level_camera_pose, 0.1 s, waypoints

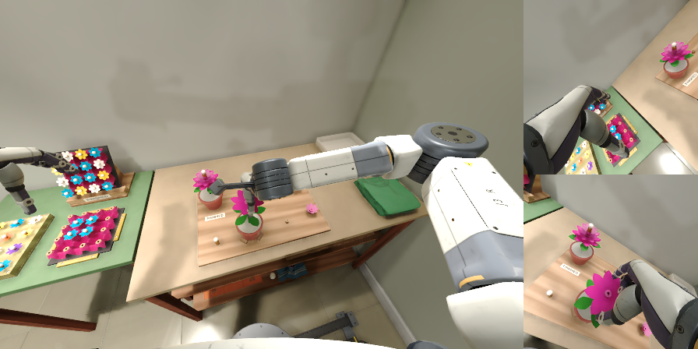R -44 434 319, -12 99 -3, -25 0 97, 50, tips 15 2 124, 15 89 125, 6 44 70, -10 41 63, -21 39 57. L -483 306 264, 0 100 0, 2 0 -100, 96, tips 15 12 123, 21 -106 124, 4 -106 125, -13 -107 122, -28 -104 102. Base. Head -1 45. Camera 641, 0 71 71, 100 0 0
R489609330488599497475500597050t500500500i500500500m500500500r500500500l500500500 L379577316500600500502500400096t500500500i500500500m500500500r500500500l500500500 B500500500 E500500

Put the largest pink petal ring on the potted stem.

R489610330488599497475500597047t500502500i500498500l500500502 B500500501 E501500
